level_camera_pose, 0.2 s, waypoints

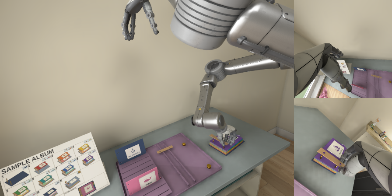R 331 609 640, 3 100 0, 86 -2 51, 15, tips 16 35 134, 25 66 135, 7 66 136, -11 61 131. L -13 -16 618, 0 100 0, 87 0 -49, 104, tips 9 10 133, 25 -112 135, 6 -113 135, -11 -113 131. Base. Camera 690, -7 38 92, 98 18 0
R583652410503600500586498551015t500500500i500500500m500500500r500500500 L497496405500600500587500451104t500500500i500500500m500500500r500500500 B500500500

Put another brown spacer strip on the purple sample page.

R583655410505600500585495552000t500518494i499490496m500492497r500501500
